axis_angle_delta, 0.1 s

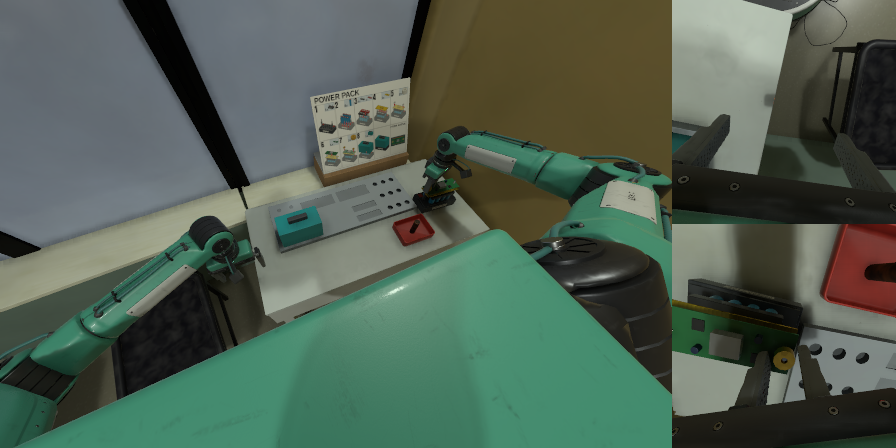R 517 -602 854, 1 0 -100, -32 95 -1, 29. L 473 122 845, 0 0 -100, 0 100 0, 110. Base. Camera 119 -31 1495, 50 -23 -83, -41 -91 0

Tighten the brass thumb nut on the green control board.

right position: 0.0 0.1 0.1; rotation: 0.00 0.00 1.00 28.0
left position: 0.0 0.0 0.0; rotation: -1.00 -0.02 0.03 0.1
